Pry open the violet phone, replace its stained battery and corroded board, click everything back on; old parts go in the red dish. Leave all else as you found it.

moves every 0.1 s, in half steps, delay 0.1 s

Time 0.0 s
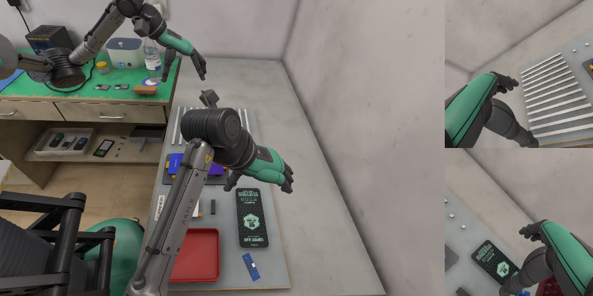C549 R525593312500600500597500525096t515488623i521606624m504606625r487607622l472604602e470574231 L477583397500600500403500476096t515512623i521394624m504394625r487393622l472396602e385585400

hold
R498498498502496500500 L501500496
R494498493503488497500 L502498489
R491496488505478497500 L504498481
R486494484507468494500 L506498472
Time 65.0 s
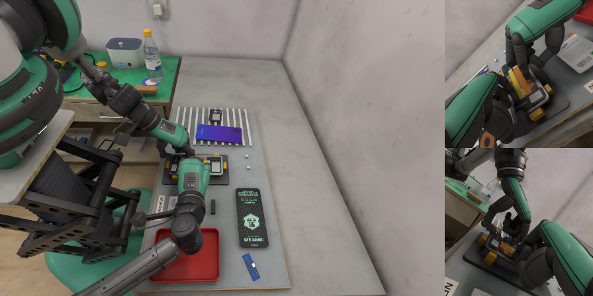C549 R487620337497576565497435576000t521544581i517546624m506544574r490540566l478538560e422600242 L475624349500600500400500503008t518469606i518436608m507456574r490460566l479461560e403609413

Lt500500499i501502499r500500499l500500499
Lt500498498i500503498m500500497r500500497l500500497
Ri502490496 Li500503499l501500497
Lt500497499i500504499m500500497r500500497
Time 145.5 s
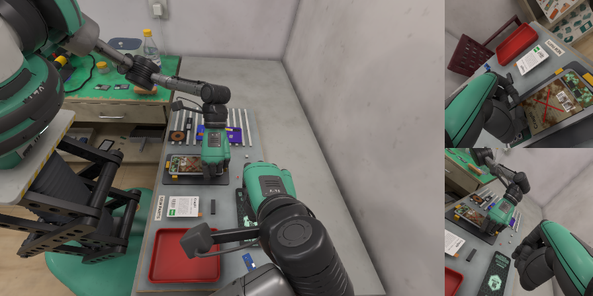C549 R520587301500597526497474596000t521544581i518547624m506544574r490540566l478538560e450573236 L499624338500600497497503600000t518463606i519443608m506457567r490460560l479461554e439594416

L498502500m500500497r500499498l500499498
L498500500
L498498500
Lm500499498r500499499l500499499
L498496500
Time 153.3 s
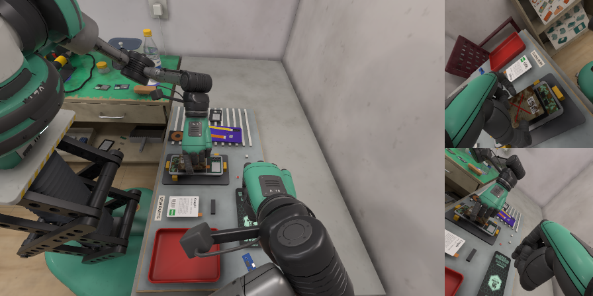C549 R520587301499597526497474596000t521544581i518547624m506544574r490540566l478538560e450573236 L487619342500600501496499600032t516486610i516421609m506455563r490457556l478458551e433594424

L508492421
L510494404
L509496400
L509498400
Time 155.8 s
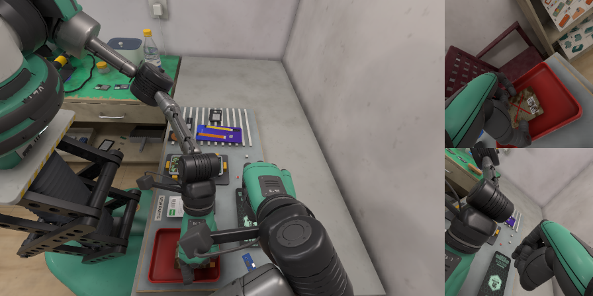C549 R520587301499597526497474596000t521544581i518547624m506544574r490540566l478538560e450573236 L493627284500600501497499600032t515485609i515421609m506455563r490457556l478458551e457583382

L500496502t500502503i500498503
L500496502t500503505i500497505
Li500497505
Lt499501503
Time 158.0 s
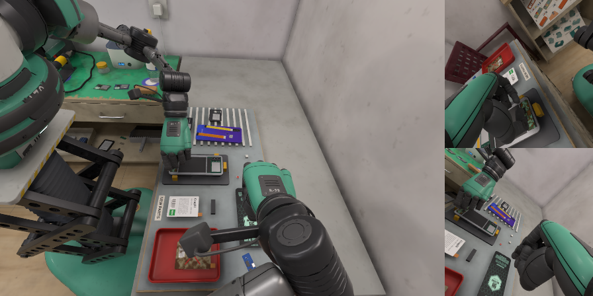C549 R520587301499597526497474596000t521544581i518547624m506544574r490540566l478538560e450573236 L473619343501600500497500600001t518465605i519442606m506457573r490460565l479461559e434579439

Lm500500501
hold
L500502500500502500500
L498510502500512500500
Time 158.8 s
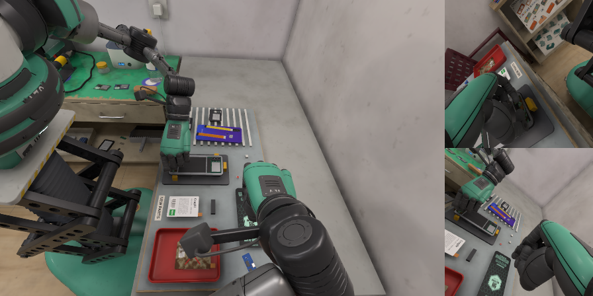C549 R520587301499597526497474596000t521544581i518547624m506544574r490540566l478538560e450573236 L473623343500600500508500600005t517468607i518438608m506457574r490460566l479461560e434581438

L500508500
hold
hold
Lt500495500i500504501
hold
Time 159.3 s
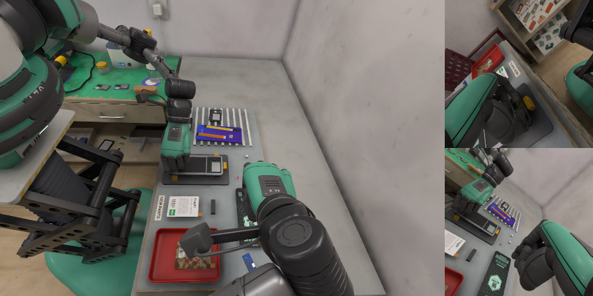C549 R520587301500597526497474596000t521544581i518547624m506544574r490540566l478538560e450573236 L473624343500600500508500600005t517468606i518438607m506457574r490460566l479461560e434581438

Li500505500
Lt500501500i500505500
Lt500503500i500505500
Li500501500
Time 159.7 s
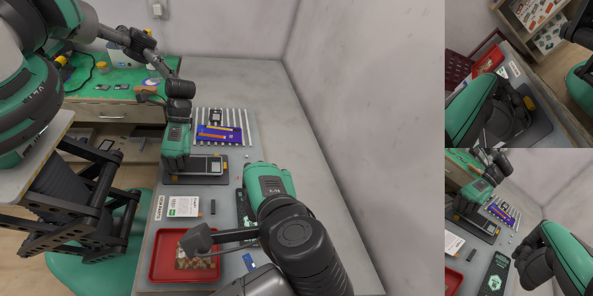C549 R520587301499597526497474596000t521544581i518547624m506544574r490540566l478538560e450573236 L473624343500600500508500600000t517464607i519444608m506457574r490460566l479461560e434581438

Lt500499499i500501499m500500499r500500499l500500499
Lt501496498i501503498m500500497r500500497l500500497
Lt501496498l501500497
Lt501496498i501504498m500500497r500500497
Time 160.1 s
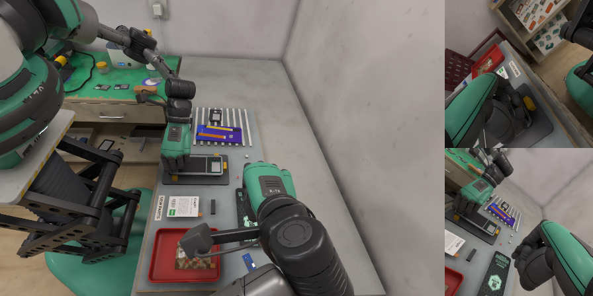C549 R520587301499597526497474596000t521544581i518547624m506544574r490540566l478538560e450573236 L473624343500600500508500600000t517465606i519445607m506457572r490460564l479461558e434581438

Lm500500497r500500497l501499498
Lm500500497l500500498
Lm500500497r500500497l500500498
Lm500500497r500500497l500500498
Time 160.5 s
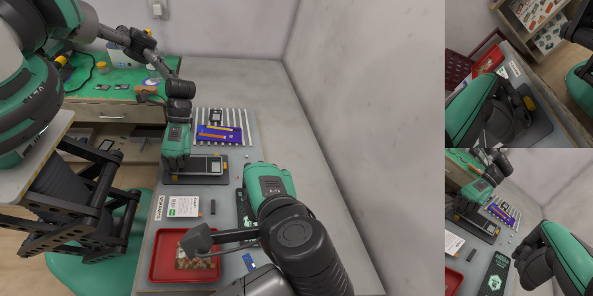C549 R520587301499597526497474596000t521544581i518547624m506544574r490540566l478538560e450573236 L473624343500600500508500600000t518465606i519445607m506457569r490460561l479460555e434581438

Lm500500497l500499498
L498500502m500500497r500499497l500499498
L498498502
L498496502m500499498l500499498
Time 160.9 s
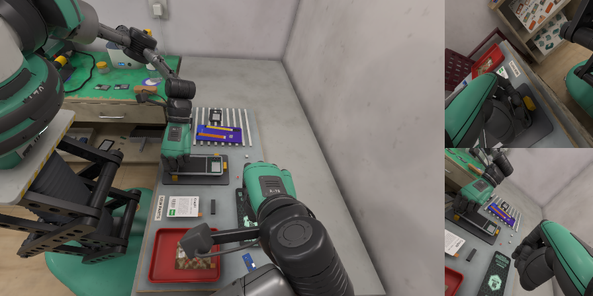C549 R520587301499596526497474596000t521544581i518547624m506544574r490540566l478538560e450573236 L473624343500600500508500600000t518465606i519445607m506456565r490459558l479459553e434581438

L500494500
L500490500r499499499l500499499
L500488500
L500486500
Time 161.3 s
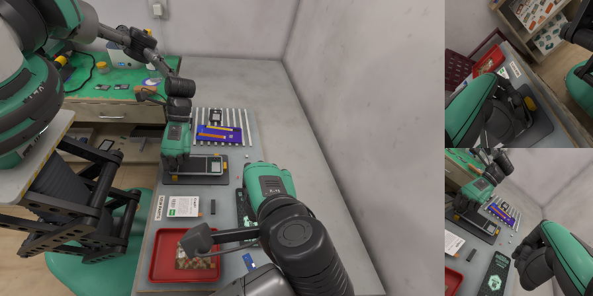C549 R520587301499597526497474596000t521544581i518547624m506544574r490540566l478538560e450573236 L473623343500600500508500600000t518465606i519445608m506455563r490459556l478458551e434581438

L500486500i500505498m500499499r500498499
L500488500
hold
hold
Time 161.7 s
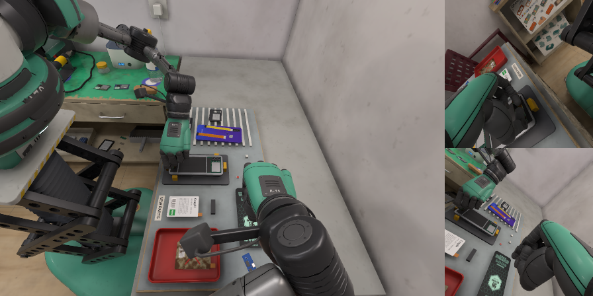C549 R520587301499597526497474596000t521544581i518547624m506544574r490540566l478538560e450573236 L473620343500600500508500600000t518465606i519445608m506455562r490457555l478458551e435580438

Lt500497499i501503498m500501501r500500501
Lt500498500m500501503r500501502l501501502
L500494490m500501504r500501503
L500484473500498500500i500502499r500501503l501501503
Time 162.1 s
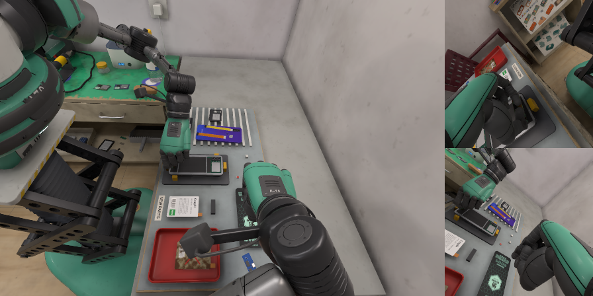C549 R520587301499597526497474596000t521544581i518547624m506544574r490540566l478538560e450573236 L473620343500600500508500600000t518465606i519446608m506456564r490458557l478459552e435580438

L503482448500496500500t500497499i500502499m500500502
L505486419500496500500
L506494403500496500500
L506496396500494500500
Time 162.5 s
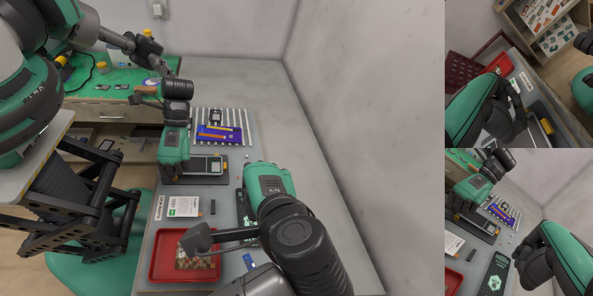C549 R520587301500597526497474597000t521544581i518547624m506544574r490540566l478538560e450573236 L474617330500600500506500600000t518465607i519446607m506456567r490458559l479459554e441582430

L505498397500494500500
L505498397500494498500t500496498i500503499
L507500398498494498500t500495498m500500499r500500499l500500499
L507500398t500495497i501504498
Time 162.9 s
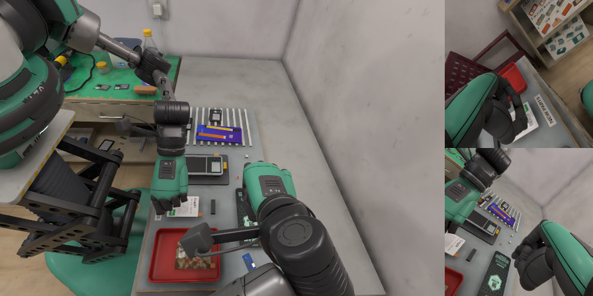C549 R520587301500597526497474597000t521544581i518547624m506544574r490540566l478538560e450573236 L475617308500600501501499600000t517465607i519446608m506456567r490458559l479459554e450586411

L507504398500496500500i501505497m500500498r500499498l500499498
L505514401500494500500m500499497r500499498
L504524421498494498500l500499498
L501534459r500499498
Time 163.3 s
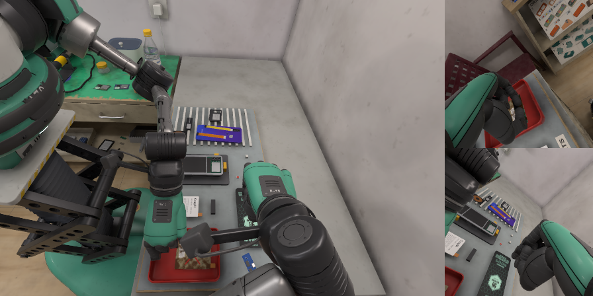C549 R520587301499597526497474596000t521544581i518547624m506544574r490540566l478538560e450573236 L477619287499600501498499600000t517465607i519446608m507455564r490457557l478459552e455586391

L501536487
L500534500
L500526500
L500520500e501502504
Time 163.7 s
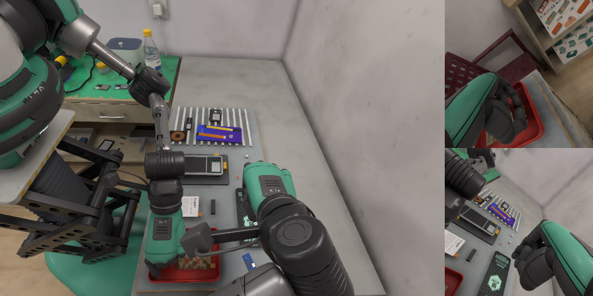C549 R520587301499597526497474596000t521544581i518547624m506544574r490540566l478538560e450573236 L477627283500600500497500600000t517465607i519446608m507455563r490457556l478458551e453588386

L498514500
L500510502
hold
hold
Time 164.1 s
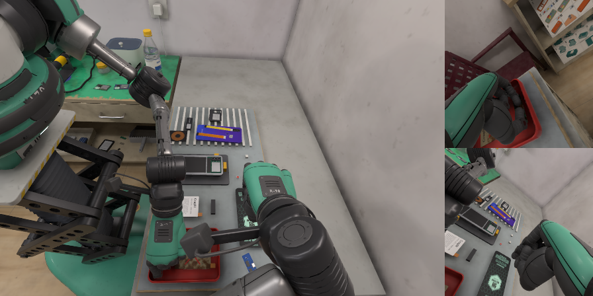C549 R520587301499597526497474596000t521544581i518547624m506544574r490540566l478538560e450573236 L477629283500600500497500600000t517465606i519446608m507455563r490457556l478458551e453588387

hold
Lt500497499i500502499
Lt501500500i500501500
L500498500t500501500i500499500
Lt500502500i500498500
Lt500503500i500497500
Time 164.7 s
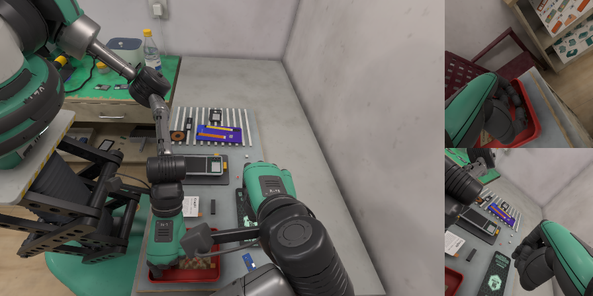C549 R520587301500597526497474596000t521544581i518547624m506544574r490540566l478538560e450573236 L477629283500600500497500600000t518465606i519446608m507455563r490457556l478458551e453588387

L498498500t500504500i499493500m500501504r500500503l500500502
Lt500502500m500502507r500502506l500501503
Lm500502508r500502504
Lm500500506r500502505l501502505
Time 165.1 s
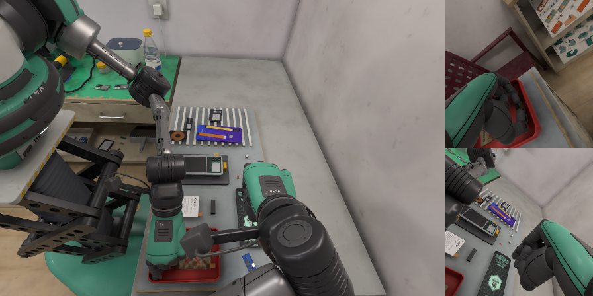C549 R520587301499597526497474596000t521544581i518547624m506544574r490540566l478538560e450573236 L477629283500600500497500600006t517469606i518439608m507456567r490457559l478459553e453588387

Rt500500508i498509503 Lm500500504r500501505
Rt498493527i497528505 Ll500500503
Rt496470542i497546502 Ll500500502
Rt495447533i499548497l501501500
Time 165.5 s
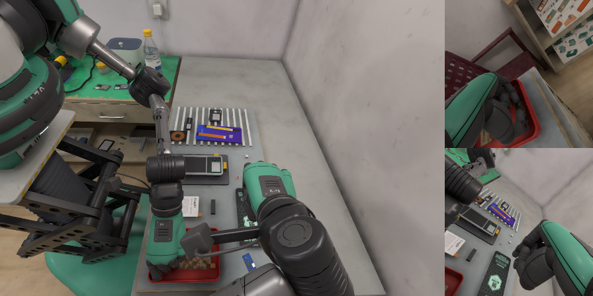C549 R520587301499597526497474596000t520544591i516556627m506544574r490540566l478538560e450573236 L477629283500600500497500600006t517468606i518438608m507457573r490459565l479460558e453588387

Rt497454516i501534495 Lm500499501
Rt499472501i501517496 Ll500501501
Rt499489498
hold
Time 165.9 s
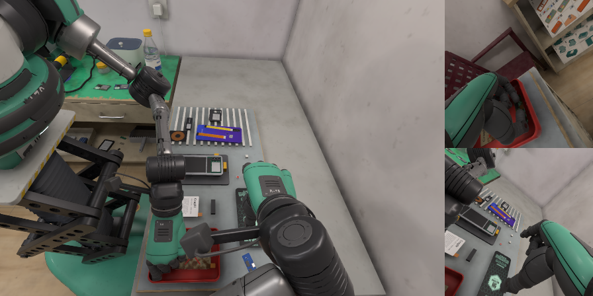C549 R520587301499597526497474596068t516492624i516605624m506544574r490540566l478539560e450573236 L477629283500600500497500600006t517468606i518438608m507456574r490459566l478461559e453588387

hold
Rt500507501i500498501 L500480500t500503500i500497500
R500500500t500513502i499492502 L500458502
R501506494498506500500t500514500i499489502 L504442520t500503500
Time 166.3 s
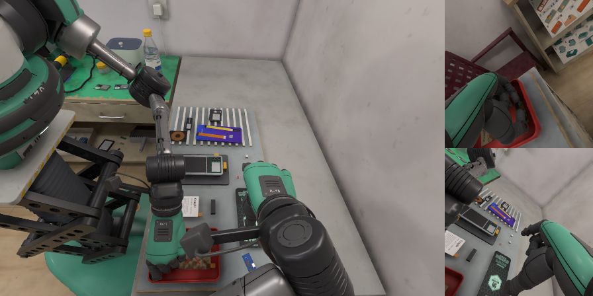C549 R520587301499597526497474596070t515490623i516606624m506544574r490540566l479539560e450573236 L477628283500600500497500600007t517469606i518437608m507456574r490459566l478461559e453588387

R503514487497516503500t500512494i500488500 L507438541
R506522480495526503500t500510489 L510454565
R507530476493532504500t501511484 L514476583
R507532474493534504500t501510487i500495490 L515494591
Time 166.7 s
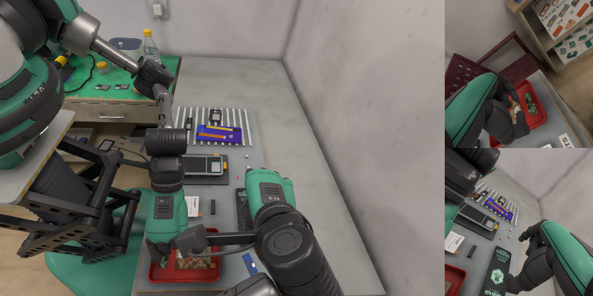C549 R521591298501597523511477597042t515509617i515589626m506544574r490540566l479539560e446574232 L479616294500600500497500600011t517472606i518435608m507456574r490459566l478461559e455585398

R509532474493534504500t501512492i500489483 L516500593
R508532472493536504500t501510497i501489484 L514500593
R508534472493536504500t501510499i501490491 L513500591
R508532472493534504500t500502500i501490498 L513500591
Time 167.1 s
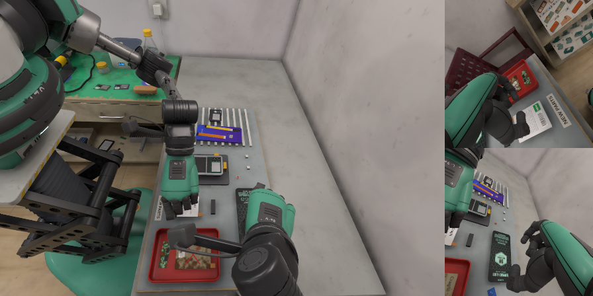C549 R523598292503598518534482592024t517522607i516578610m506544574r490540566l479539560e441575228 L481615311500600499497501600011t517472606i518435608m507456574r490459566l478461559e451585411

R509532474493534504500t500503500i501490500 L514500593502498502500
R509534474493536504500t501502500i501495500 L516502593
R509534474493536504500t500498500i500496500 L515500591
R508534472493534504500t501500500 L513500591
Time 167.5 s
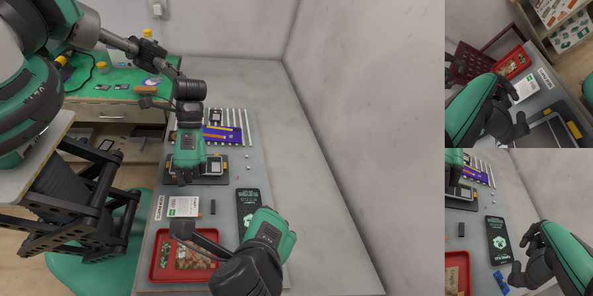C549 R525605286503599512558488581014t517527607i517568608m506544574r490540566l479539560e436575224 L484615331500600500496500600011t517472606i518435608m507456574r490459566l478461559e445583426

R508532472493534504500t499500500i500499500 L514500593e464472559
R508532472493534504500t500503499i501495498m500500499r500500499l500500499 L514500593
R509532474493534504500t500501500i500500499m500500501r500501500l501500500 L515500591
R509534474493536504500t500501500m500500501r500500501 L515500591
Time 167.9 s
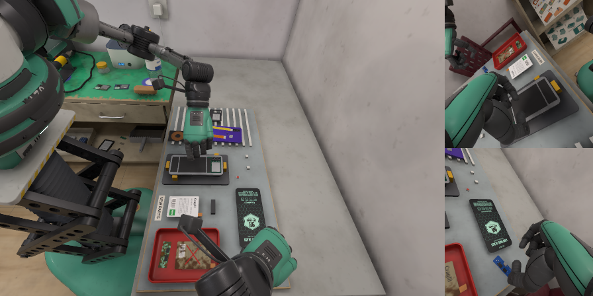C549 R527613279502600505579495561011t517527606i518564607m506544574r490540566l478539559e433575223 L488615354500600500496500600011t517472606i518435608m507456574r490459566l478461559e435576441

R509534474493534504500m500500501r500500501l500500501e498500498 L515500589
R506536480495526503500 L509500572502500500500
R505538487496516501500 L507500550
R501536494496508501500 L503500524
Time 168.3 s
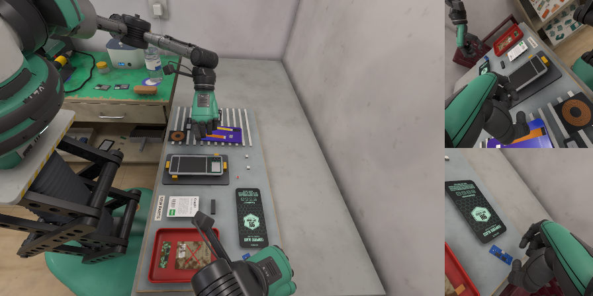C549 R529621274500600501591500542012t517528606i517566607m506544575r490540566l478539560e432576223 L490615370500600500496500600011t517472606i518435608m507456574r490459566l478461559e428572448

R500526498 L501500506
R500514500
L500500500
hold
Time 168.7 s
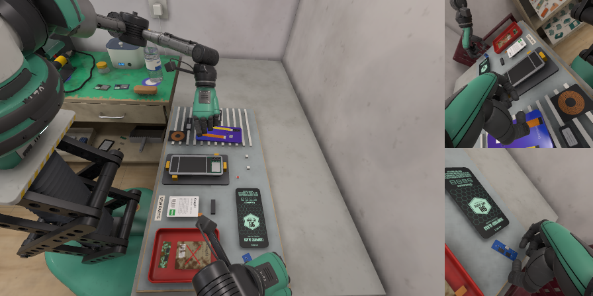C549 R529626273500600499592501540012t517528606i517566607m506544575r490540566l478539560e432578224 L491615372500600500496500600011t517472606i518435608m507456574r490459566l478461559e428571448

hold
hold
R500508502502500500500
R503518503
R500520502
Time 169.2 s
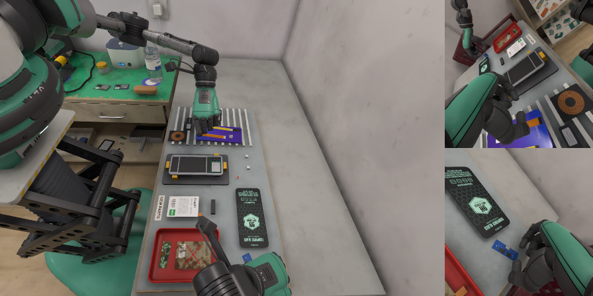C549 R529627274500600500592500540012t517528606i517566607m506544575r490540566l478539560e432578224 L491615372500600501496499600011t517472606i518435608m507456574r490459566l478461559e428571448

R500516500
R500510502
R500506502
R498504500
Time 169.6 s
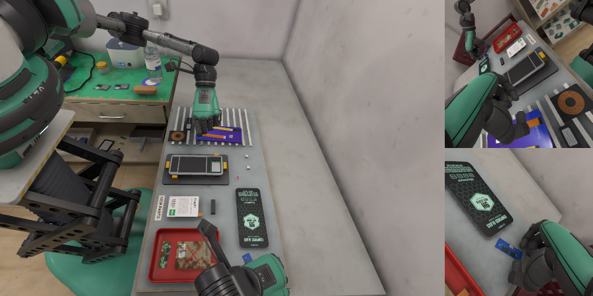C549 R529630274500600500592500540012t517528606i517566607m506544575r490540566l478539560e432579225 L491615372500600501496499600011t517472606i518435608m507456574r490459566l478461559e428571448

Ri500500501
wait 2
R498502500t500505500i500496501
R498500500
Ri500495500
Ri501495500
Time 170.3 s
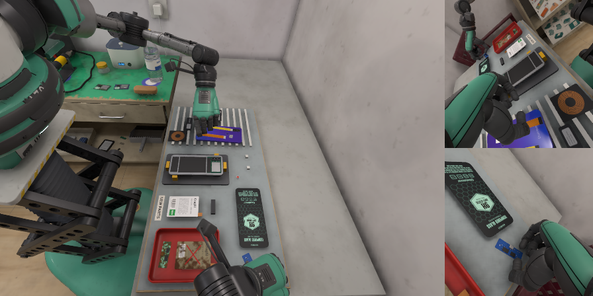C549 R529630274500600500592500540007t517531606i518564608m506544575r490540566l478539560e432579225 L491615372500600500496500600011t517472606i518435608m507456574r490459566l478461559e428572448

Ri501495500
Rt500501500i500499500
R500502498t500499499i500498499m500500499r500500499l501500499
Rt501502498i501497497m500500497r500500497l501500497
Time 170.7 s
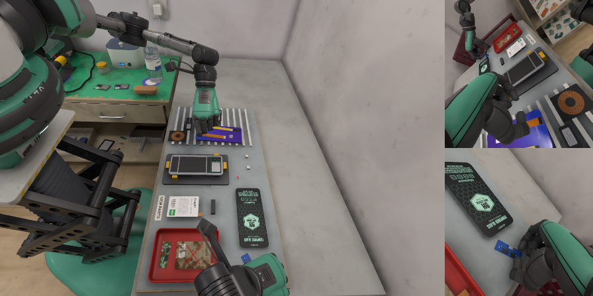C549 R529630274500600500592500540005t517533606i518561608m506543575r490540566l478539560e432579225 L491615372500600500496500600011t517472606i518435608m507456574r490459566l478461559e428571448

Ri501496498
Rt500503499m500500497r500500497l500500497
Ri500496499m500500497r500500497l500500498
Rm500500497r500500497l500500498
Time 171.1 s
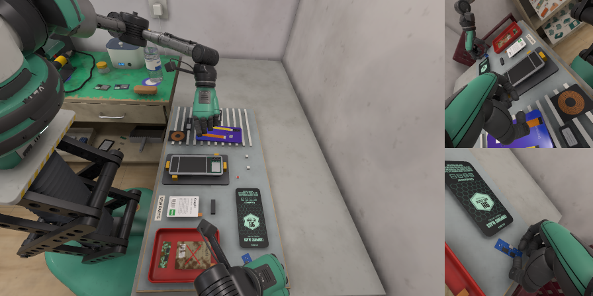C549 R529630274500600500592500540004t518533606i519561607m506544571r490540563l479539557e432579225 L491615372500600500496499600011t517472606i518435608m507456574r490459566l478461559e428571448

Rm500500497r500500497l501501498
R500498500
R500496500i501496498m500500497r500501498l500501498
R500492500
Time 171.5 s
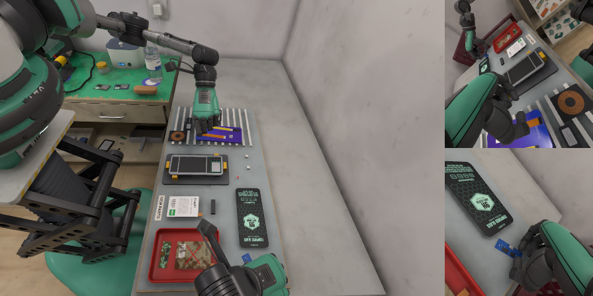C549 R529630274500600500592500540002t518534605i518558607m506544568r490540560l479540554e432579225 L491615372500600500496500600011t517472606i518435608m507456574r490459566l478461559e428572448

R500490500t500502500i500497500m500501498r499501498l500501498
R500488500t500500502i500500502m500500508r500500507l500498506
R500486500t500503502i500497502
Rt500503501i500496501
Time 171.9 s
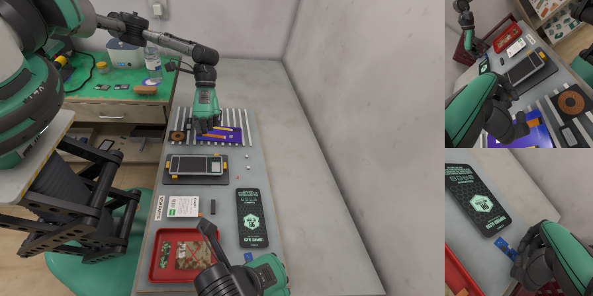C549 R529629274500600500592500540000t518536605i519556607m506544567r490541560l479540554e432579224 L491615372500600500496499600011t517472606i518435608m507456574r490459566l478461559e428571448

Rt500504500i500495500
Rt500504500
Rt500504500
Rt500502500
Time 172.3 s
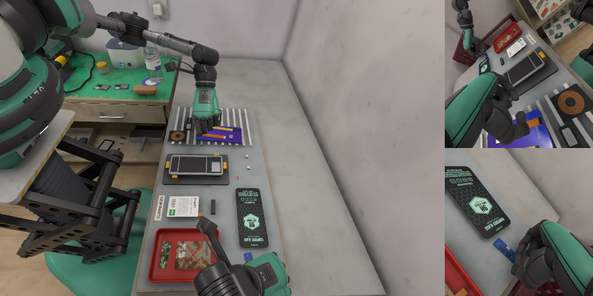C549 R529628274500600500592500540000t518539607i519552608m506543574r491541566l479539559e432578224 L491615372500600501496499600011t517472606i518435608m507456574r490459566l478461559e428571448

R498498500500506498500t500500499i500500499
R496498501501516496500t500495500i499506500
R494498501501524496500t500490499i499511499
R492498502501526496500t500489501i499512500
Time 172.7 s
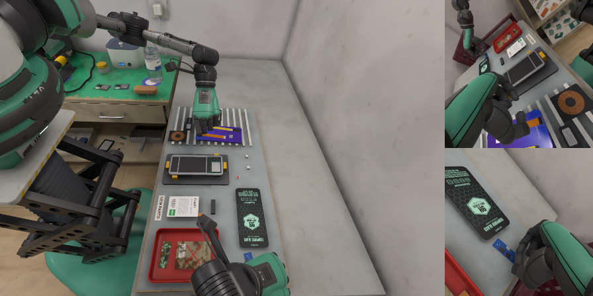C549 R529627274501600500594499535000t517539607i519554608m506544574r491541566l479539559e431579224 L491615372500600500496499600011t517472606i518435608m507456574r490459566l478461559e428571448

R495498503501520496500t500492501
Rt500496500
hold
R500500500500500500500
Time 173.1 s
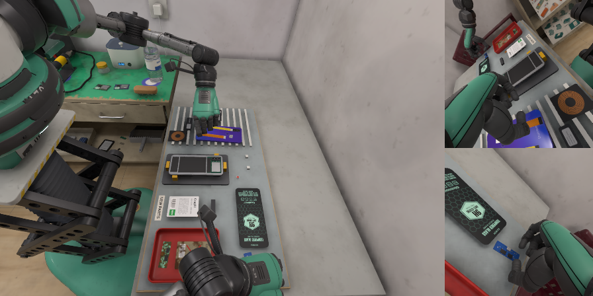C549 R528627274504600501598496522011t517528607i518566608m506544574r491541566l479539559e429580224 L491615372500600500496500600011t517472606i518435608m507456574r490459566l478461559e428571448

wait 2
R498502500
R498506500
R500510500
R500512500
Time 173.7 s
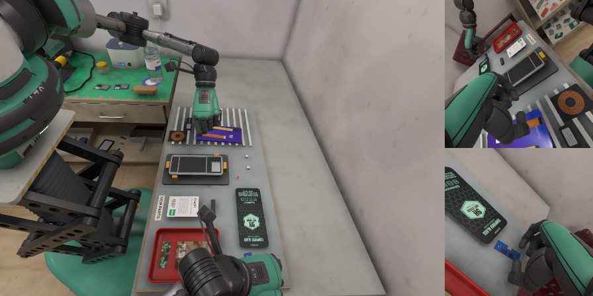C549 R528628274504600501598496522012t517528607i518566608m506544574r491541566l479539559e429580224 L491615372500600500496499600011t517472606i518435608m507456574r490459566l478461559e428571448

R500512500
R500508500
R500504500
hold
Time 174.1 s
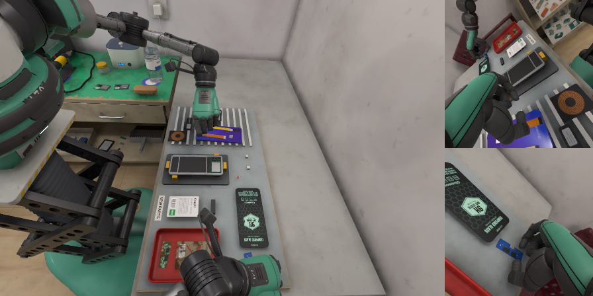C549 R528630274504600501598496522012t517528606i518566608m506544574r491541566l479539559e429581224 L491615372500600500496500600011t517472606i518435608m507456574r490459566l478461559e428571448

hold
Rt500505500i500495500
hold
Ri500495500
Ri500496500
Rt500498499i500498499
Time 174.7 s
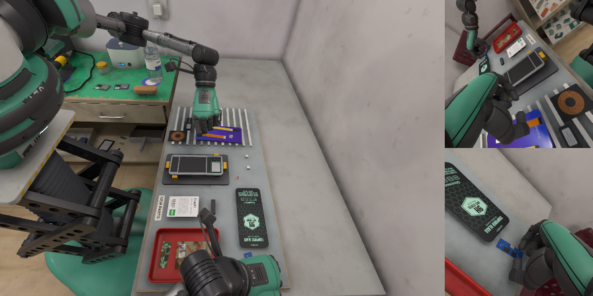C549 R528630274504600501598496522006t517532606i518562608m506544574r491541566l479539559e429581224 L491615372500600500496500600011t517472606i518435608m507456574r490459566l478461559e428571448

Rt501501498i501496497m500500498r499500498l500501498
Rm500500497r499500497l501500497
Rt501504499i501496499m500500497l501501497
Rt500503499m500500497r500500497l501501497
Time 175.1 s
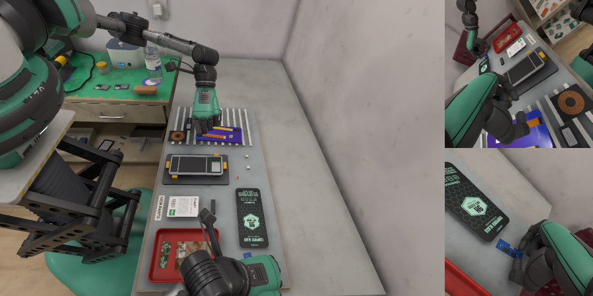C549 R528631274504600501598496522006t518531606i518561607m506544572r490541564l479539558e429581224 L491615372500600500496499600011t517472606i518435608m507456574r490459566l478461559e428572448

Rm500500497r500500497
Rm500500497l500500498
R500500500m500500497r500501497l500500498
R500496500
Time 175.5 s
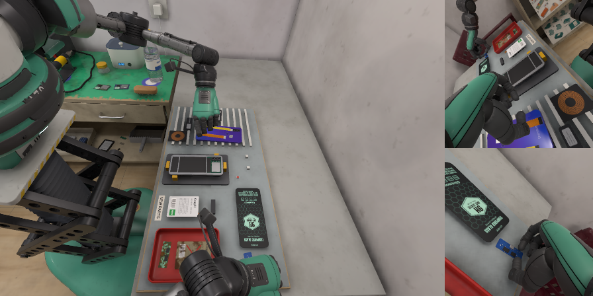C549 R528630274504600501598496522006t518531606i518561608m506544568r490540561l479540554e429581224 L491615372500600500496500600011t517472606i518435608m507456574r490459566l478461559e428571448

R500494500m500500497r500501498l500501498
R500490500
R500488500
R500486500
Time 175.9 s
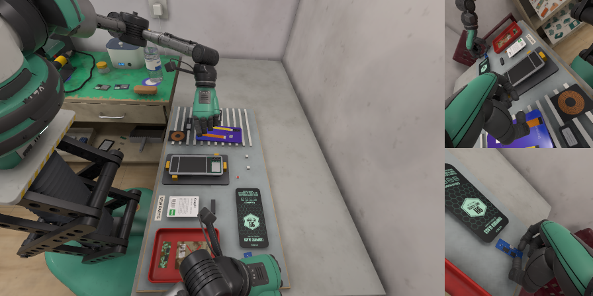C549 R528629274504600501598496522006t518532606i518561609m506544565r490542558l478541552e429581224 L491615372500600500496500600011t517472606i518435608m507456574r490459566l478461559e428572448

R500488500i500495497m500501500r500501499
hold
hold
hold
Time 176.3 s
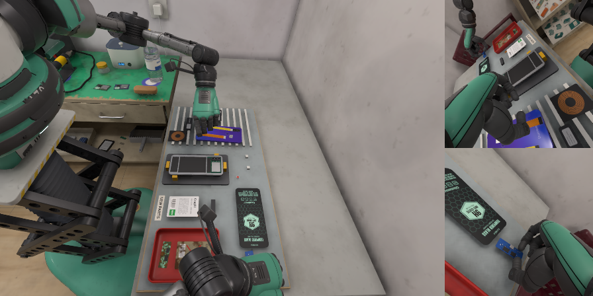C549 R528627274504600501598496522006t518532606i518561608m506544565r490542558l478541552e429580224 L491615372500600500496499600011t517472606i518435608m507456574r490459566l478461559e428571448

R498480500500496500500
R495462507500488500500
R487454525500476500500
R477456546500466500500
